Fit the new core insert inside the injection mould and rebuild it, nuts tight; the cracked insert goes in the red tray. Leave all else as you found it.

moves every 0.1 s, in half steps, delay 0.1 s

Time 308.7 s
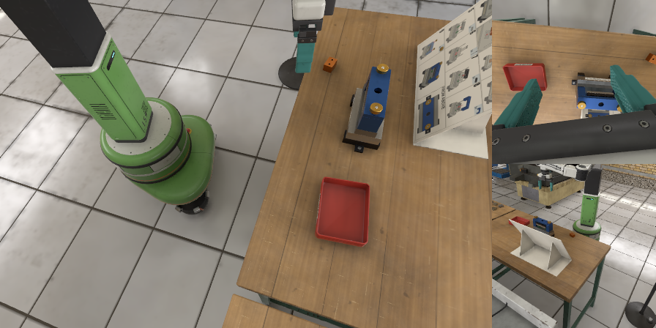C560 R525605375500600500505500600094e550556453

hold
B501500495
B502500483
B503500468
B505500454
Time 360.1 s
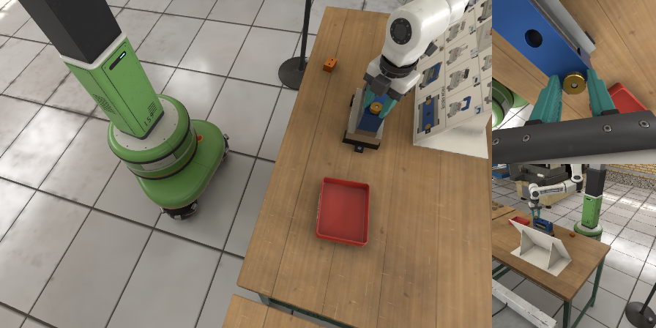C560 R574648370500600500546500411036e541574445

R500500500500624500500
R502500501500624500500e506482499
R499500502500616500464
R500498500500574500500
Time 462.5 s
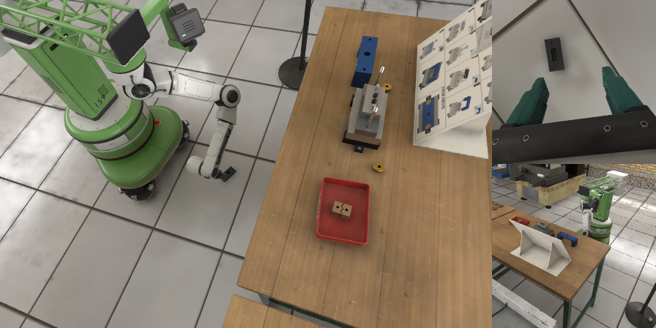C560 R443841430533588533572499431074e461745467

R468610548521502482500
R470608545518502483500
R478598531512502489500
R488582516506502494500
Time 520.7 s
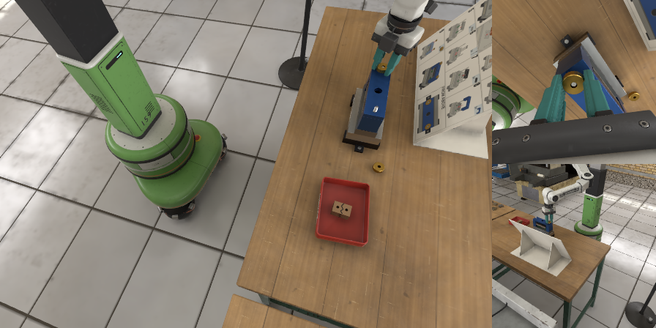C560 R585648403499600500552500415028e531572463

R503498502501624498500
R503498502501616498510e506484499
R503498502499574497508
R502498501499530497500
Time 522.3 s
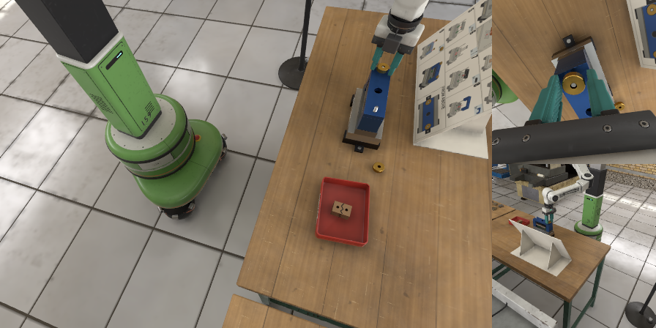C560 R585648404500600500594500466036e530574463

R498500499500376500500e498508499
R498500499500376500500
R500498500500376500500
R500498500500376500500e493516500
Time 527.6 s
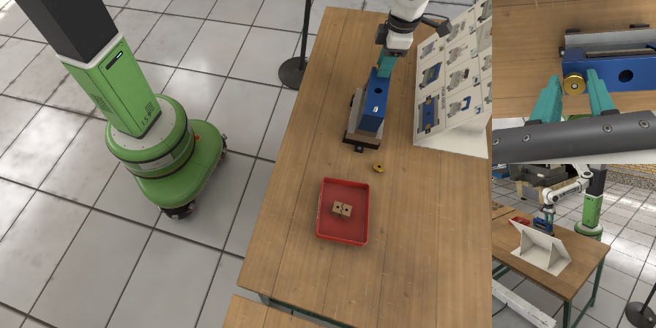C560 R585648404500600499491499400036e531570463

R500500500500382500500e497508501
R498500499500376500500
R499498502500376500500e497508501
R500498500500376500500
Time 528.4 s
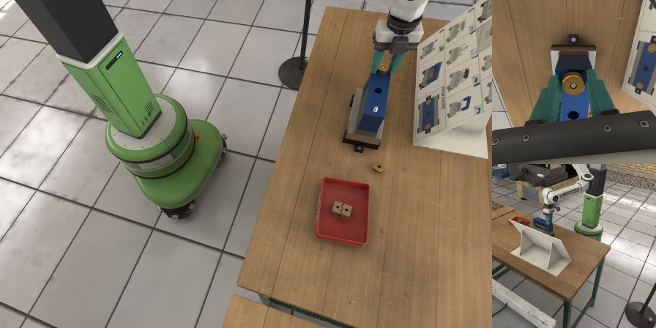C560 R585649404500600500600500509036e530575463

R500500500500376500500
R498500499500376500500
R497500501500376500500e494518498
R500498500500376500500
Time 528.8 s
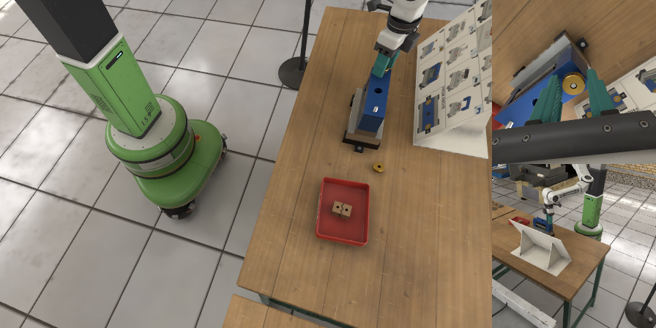C560 R585649404500600500555500583036e529578463

R500498500500376500500e494516498
R500500500498376499500
R500500500498376499500e494518498
R498500499500376500500
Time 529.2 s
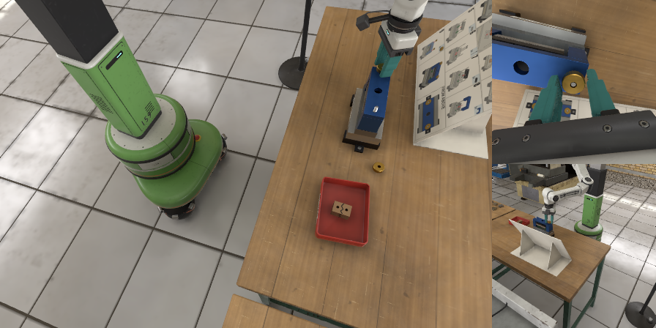C560 R585649404500600500470500595036e527582462

R500498500500376500500
R498500499500376500500e490522496
R500500500500376500500
R500500500500376500500e493520493
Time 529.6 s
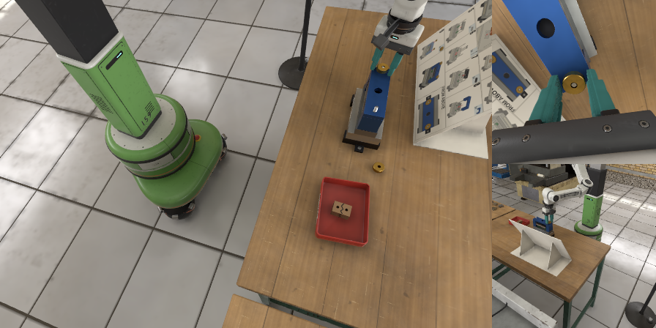C560 R585648404500600500407500537036e526587461

R500500500498376499500
R500498500500384500464e492522495
R500500500500424500500
hold
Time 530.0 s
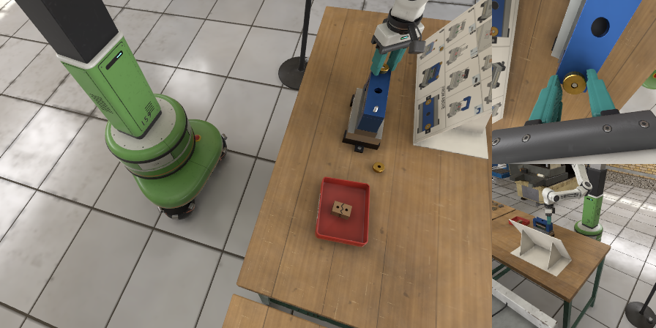C560 R585649403500600500407500462033e524591459

hold
hold
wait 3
R502498501500550500500
R502498501500600500500e506476509
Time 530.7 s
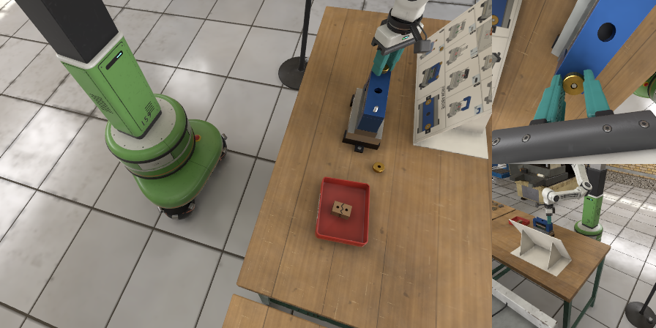C560 R585649403500600500407500463028e525591460

R502498501500624500500
R502498501500626500500e507472511
R502498501501626498500
R502498501501626498500e509472508
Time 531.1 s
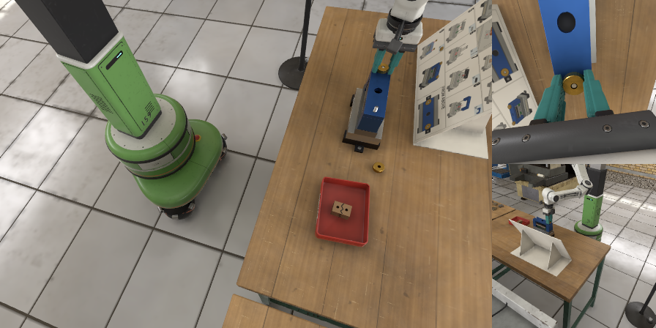C560 R585649403500600500411500546028e526586461

R502498501500626500500
R502498501500626500500
R502498501501626498500e508476505
R502498501501626498500
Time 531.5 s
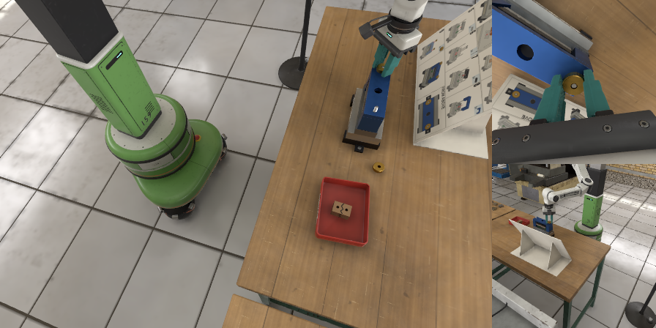C560 R585649403499600500480500598028e528581462

R502500501501626498500
R502500501500628500500e509476501
R502500501500628500500
R502500501501626498500
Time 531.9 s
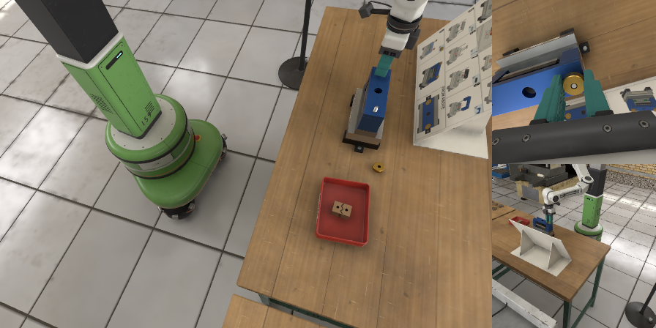C560 R585649404500600500564500577028e529577463

R502500501501626498500e507482500
R502500501500626500500
R500500500500626500500
R500500500500624500500e504484500
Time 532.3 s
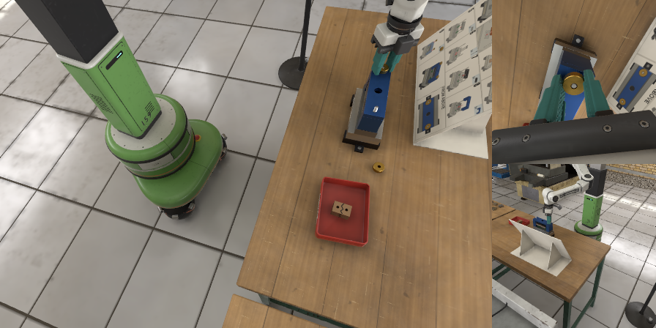C560 R585649404500600500600500499028e530574463

R500500500500624500500
R500500500500624500500
R500500500500624500500e506484499
R500500500500624500500
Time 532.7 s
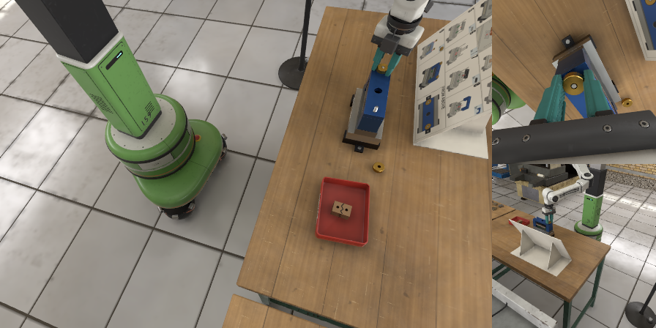C560 R585649404500600500562500421028e531571463

R500500500500624500500
R500500500500616500510
R500500500500576500508
hold
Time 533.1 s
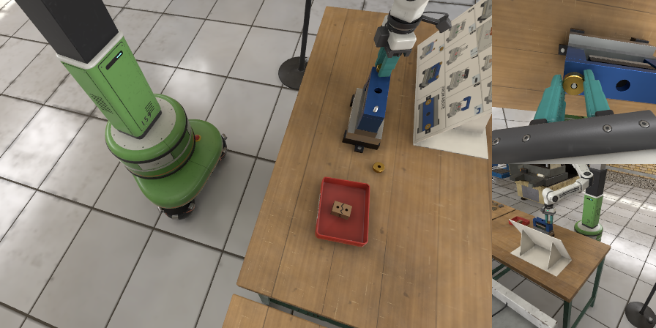C560 R585649403500600500483500401028e531570463

R500498500500506500500
Re502492501
hold
R500500500500490500500
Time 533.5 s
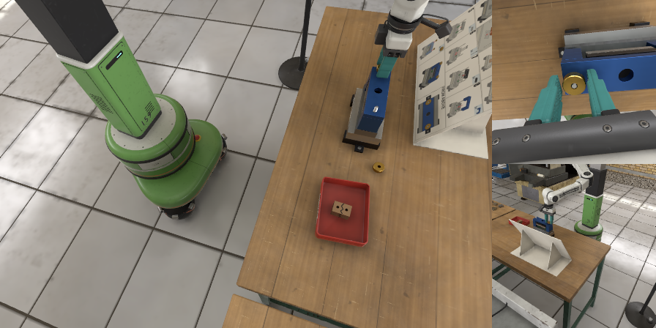C560 R585649403500600500477500403036e532569463

R500500500500450500500
R500500500500406500500
R499498502500382500500e497508501
R499500502500376500500
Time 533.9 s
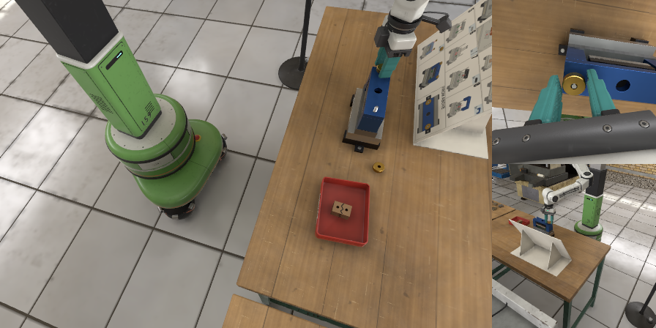C560 R585649403500600500521500402036e531571463

R500500500501376498500e497506501
R500500500500376500500
R500498500500376500500e498508499
R500500500500374500500
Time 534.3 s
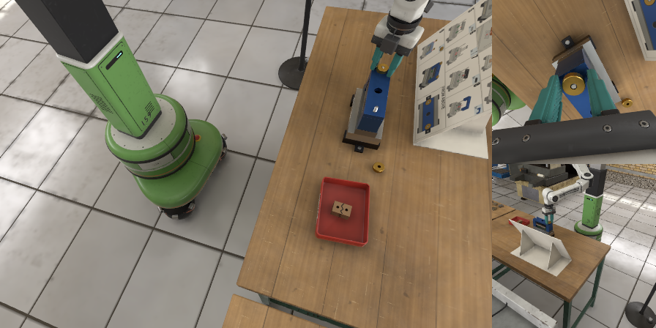C560 R585649404500600500589500455036e530573463

R498500499500376500500
R498500499500376500500e496514500
R500498500500376500500
R500498500500376500500
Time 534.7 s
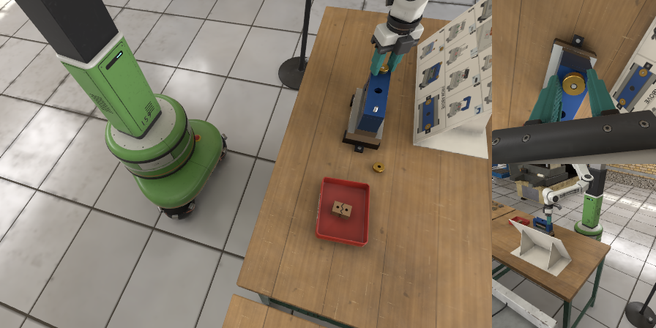C560 R585649404500600500591500542036e529576463

R499500502500376500500e496514500
R500500500500376500500
R498500499500376500500
R498500499500376500500e495516497
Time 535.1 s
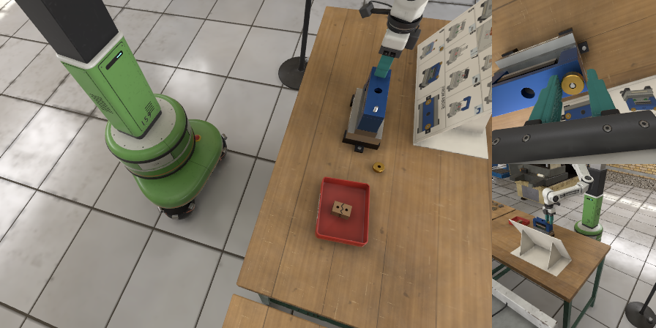C560 R585649404500600500525500597036e528580462

R500498500500376500500
R500498500500376500500
R498500499498376499500e492522497
R500500500500376500500
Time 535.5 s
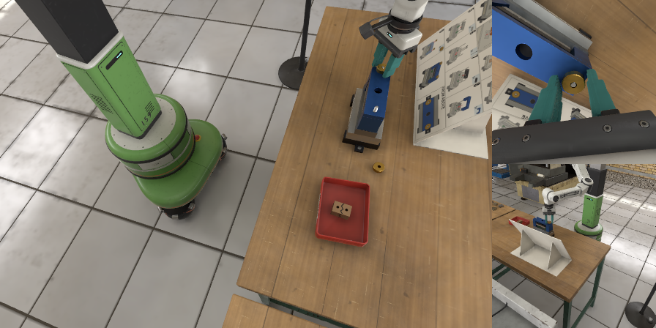C560 R585649404500600500440500580036e527584462

R500498500500376500500
R498500499500376500500e493522493
R500500500501376498500
R500500500500384500464
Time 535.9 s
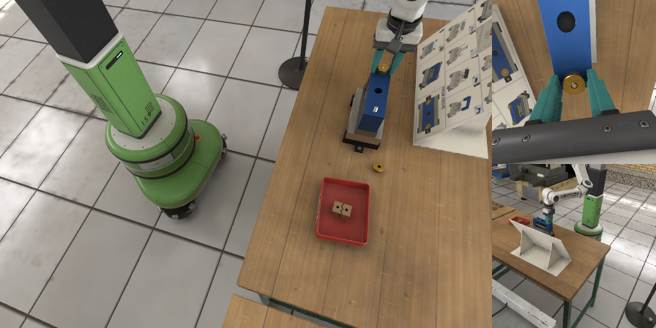C560 R585649404500600500400500504036e525589460

R498500499500426500500e493516496
R500500500500470500500
hold
hold
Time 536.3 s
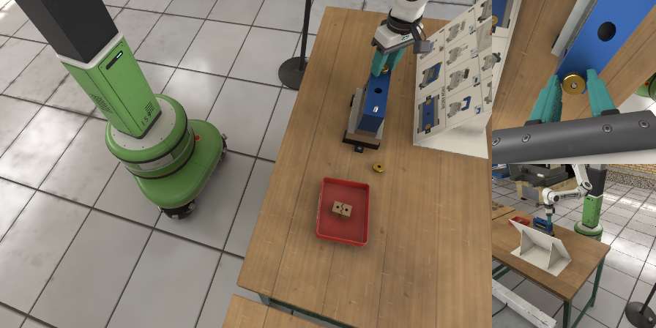C560 R585649404500600500408500460030e524591459

hold
hold
hold
R502498501501548498500
R502498501501596498500e506478509
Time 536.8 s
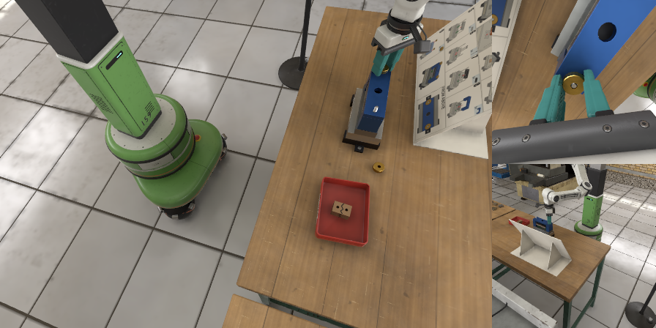C560 R585649403500600500404500471028e525590460

R502498501500616500500
R502498501500618500500e508474510
R500498500500618500500
R500498500500618500500e509474508
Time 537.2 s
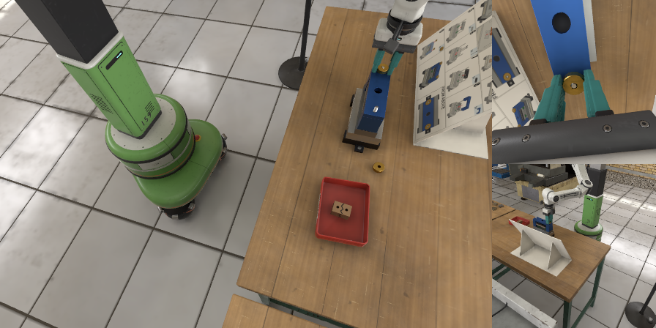C560 R585649403500600500414500551028e526586461

R500498500500620500500
R502498501500618500500
R502498501500618500500e507478504
R500500500500618500500
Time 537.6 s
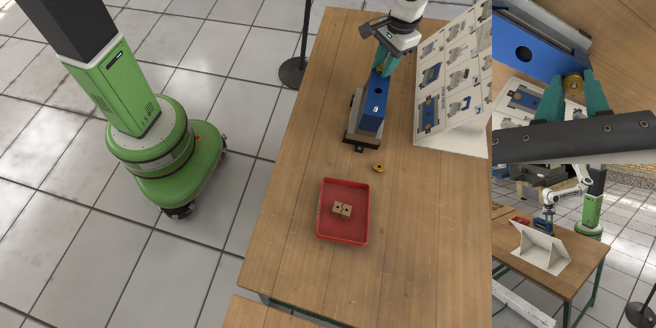C560 R585649403500600500482500598028e528581462

R500500500500618500500e508476503
R500500500500618500500
R500500500500618500500
R502500501500618500500e503486502
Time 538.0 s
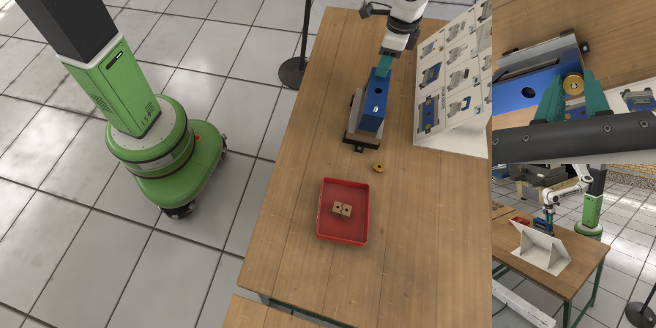C560 R585649403500600500562500579028e529578463

R502500501500618500500
R502500501500618500500e507480500
R500500500500616500500
R500500500500616500500
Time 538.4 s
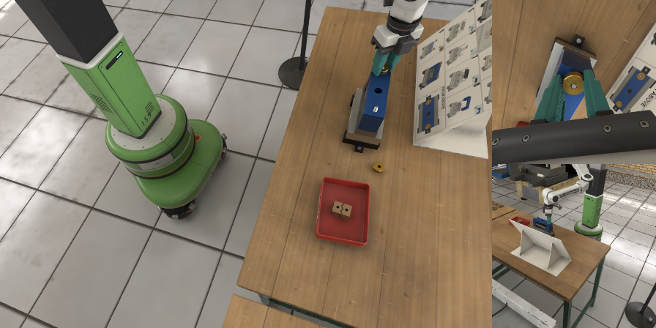C560 R585649403500600500600500506028e530574463

R502500501500618500500e506486499
R502500501500616500500
R502500501500606500500
R502500501500596500500
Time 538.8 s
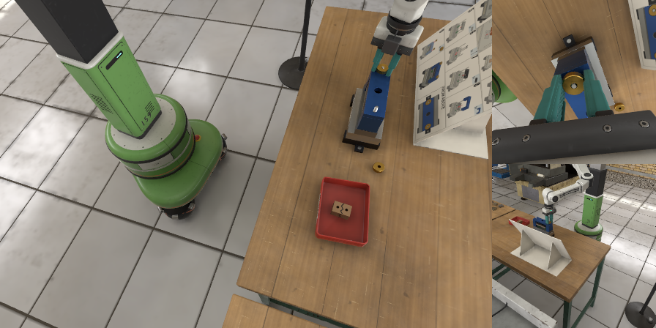C560 R585649404500600500574500432029e531572463

R500498500500582500500e503490499
R500498500500568500500
R500498500501542498500
hold
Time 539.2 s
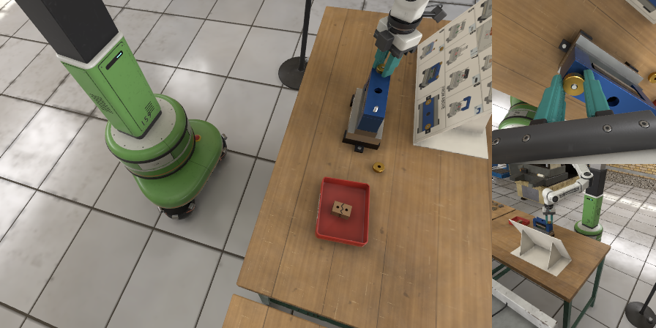C560 R586649404500600500537500407028e531571463

R498498499500508500500
hold
hold
hold
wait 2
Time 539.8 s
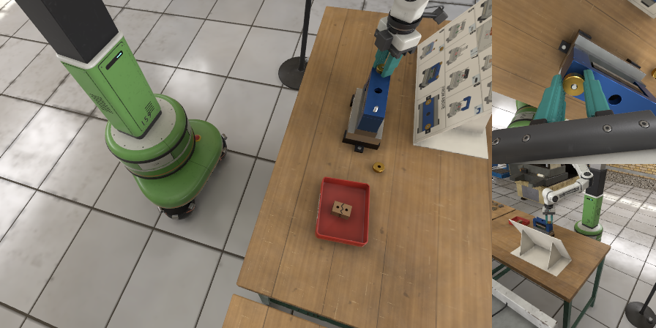C560 R585649404500600500535500406028e531571463

hold
hold
R497498498500502500522
hold
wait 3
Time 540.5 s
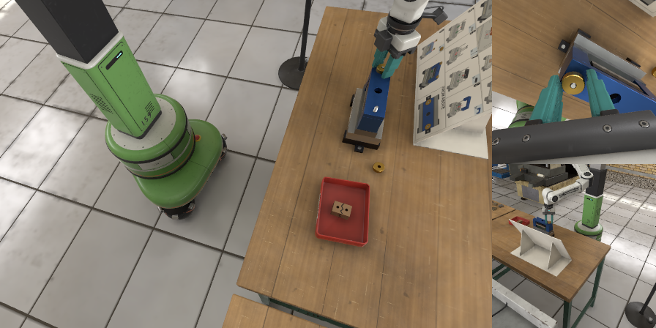C560 R585649403500600500534500406044e531571463

hold
hold
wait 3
R502500501
hold
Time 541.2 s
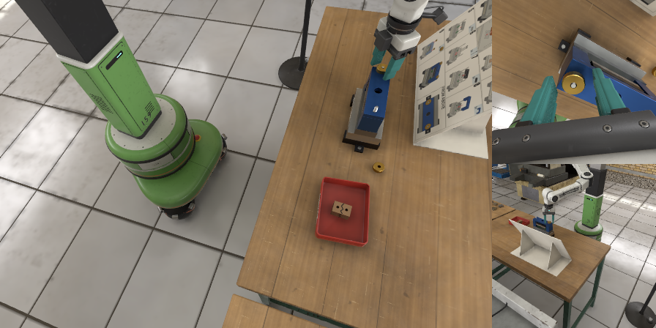C560 R585649403500600500534500406050e531571463

hold
R499500502
hold
hold
R500468488500496500500
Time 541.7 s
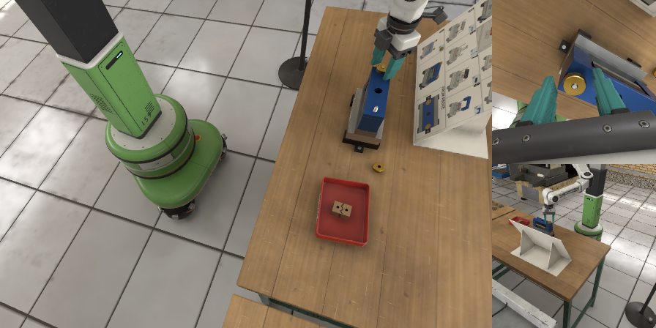C560 R585649404500600500534500406050e531571463

R498442473500488500500
R496448439500472500500e523476467
R493478406500456500500e533488440
R491498379500444500500e537502415
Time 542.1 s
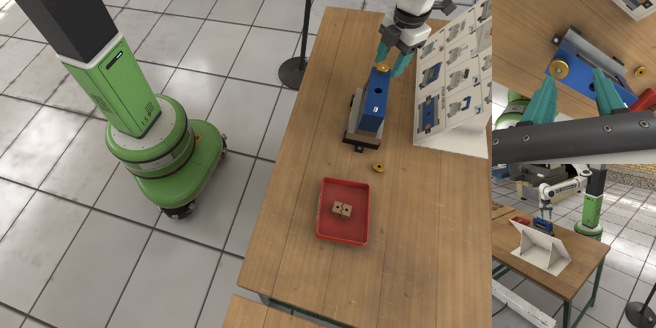C560 R585641392500600500551500414050e535567456

R491504372500438500500e534508405
R492504377500442500500
R493506391500448500500
R495506414498458499500
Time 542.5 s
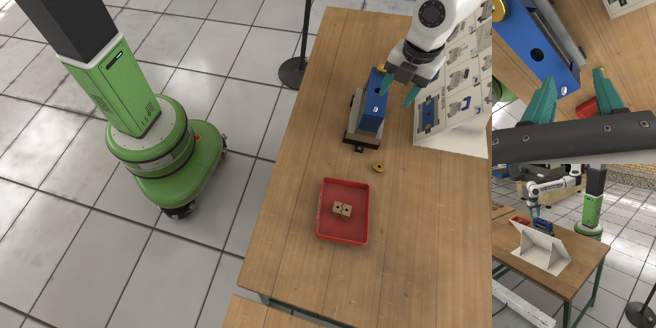C560 R583642367500600501581501442050e541569437

R495512433498468499500
R497538453498476499500
R498568461500482500500e494534454
R500598467500484500500e489544450
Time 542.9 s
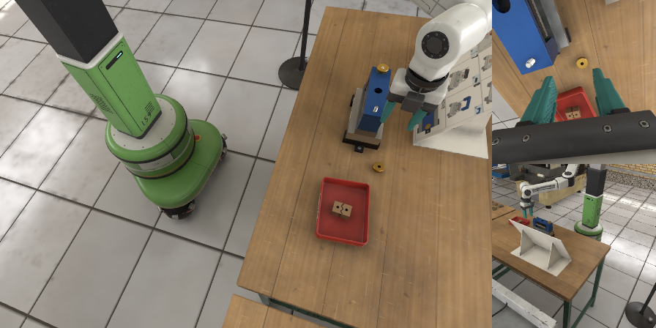C560 R582650356500600500591500459050e541574425

R497616467500486500500e482558442
R497618475498488499500e480558445
R498600480499490497500e480550449
R499560490
